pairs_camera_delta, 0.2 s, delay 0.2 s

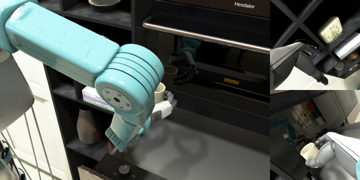R 74 17 855, 2 -44 90, 100 0 -2, 48, tips 16 11 125, 21 74 126, 4 74 125. L -331 -166 990, 0 79 61, -46 55 -70, 96, tips 15 12 123, 21 -106 124, 4 -106 125. Camera 1659, 0 -79 -61

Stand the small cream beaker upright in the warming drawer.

R: position x=+90 y=+46 z=-20 rotation rx=+0.1 ry=+4.4 rz=+3.4 grip=-15 thumb thumb_x=+0 thumb_y=+16 thumb_z=-1 index index_x=+0 index_y=-9 index_z=-1 middle middle_x=+0 middle_y=-6 middle_z=-1 | L: position x=+0 y=+0 z=+0
